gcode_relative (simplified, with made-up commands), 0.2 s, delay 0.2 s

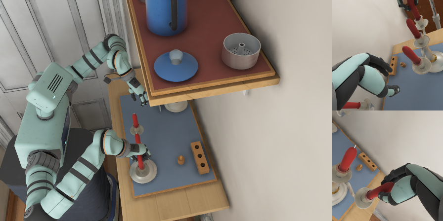R 473 -237 304, 0 3 -100, 98 19 1, 13, tips 12 26 104, 20 52 105, 6 52 105. L 469 37 313, -1 0 -100, -78 63 1, 33, tips 12 -17 104, 20 -62 105, 5 -62 105. Base. Camera 566 -798 1273, 1 63 -78, 100 -5 -3

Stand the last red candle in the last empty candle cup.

T1 G91 G1 X-0.2 Y-0.3 Z-2.5 A0.0 B0.0 C0.0 S0.1
T2 G91 G1 X0.0 Y0.0 Z0.0 A0.0 B0.0 C0.0 S32.9
